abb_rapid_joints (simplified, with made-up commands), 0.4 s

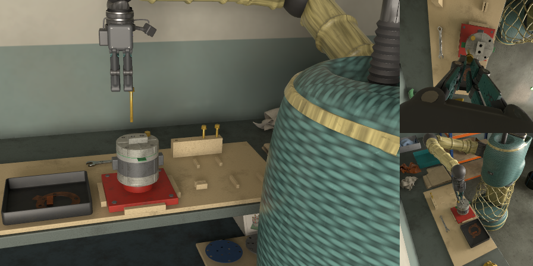R joints 115 29 83 100 113 92 -164, 693 1 295, 0 0 -100, -82 58 0, 12. Torso joints 552. Base. Camera -247 658 642, 66 -65 -38, -69 -72 3
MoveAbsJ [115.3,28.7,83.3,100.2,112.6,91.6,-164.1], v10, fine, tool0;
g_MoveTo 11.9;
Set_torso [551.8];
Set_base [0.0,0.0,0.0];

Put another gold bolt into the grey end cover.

MoveAbsJ [106.5,25.8,92.6,100.1,106.1,96.6,-172.6], v150, fine, tool0;
g_MoveTo 0.2;
Set_base [0.1,0.1,0.0];
